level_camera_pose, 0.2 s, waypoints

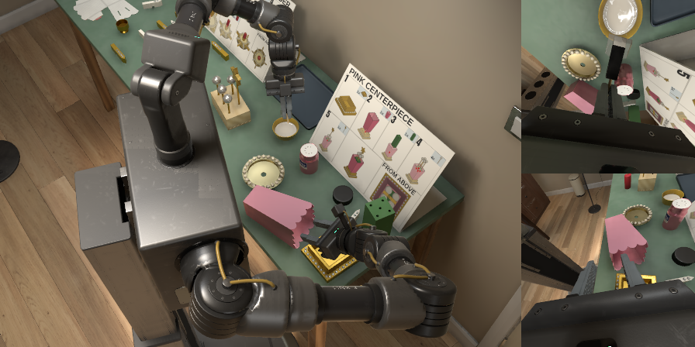R 52 1390 775, -63 57 53, 65 0 76, 45. L -4 1400 1180, 3 90 -43, 100 -1 6, 3. Base. Camera 1565, -5 82 57, 100 6 0
R513847444437557553565500576045 L499850545503590457600499506003 B500500500

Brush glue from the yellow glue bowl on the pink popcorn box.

R511857444438556554565500576045 L498843538498592462599496484000
